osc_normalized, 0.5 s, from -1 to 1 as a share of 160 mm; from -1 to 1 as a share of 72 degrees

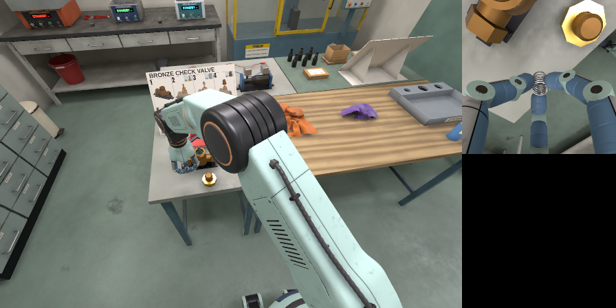R 511 328 900, -1 -1 -100, -97 -24 1, 14, tips 0 -14 146, 14 8 146, -13 7 146. Camera 47 202 1534, 63 -7 -77, -11 -99 0

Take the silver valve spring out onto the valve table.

[-0.036, 0.017, -0.399, 0.001, 0.000, 0.046, 0.99, 0.000, 0.000, 0.000, 0.000, 0.000, 0.000, 0.000, 0.000, 0.000]
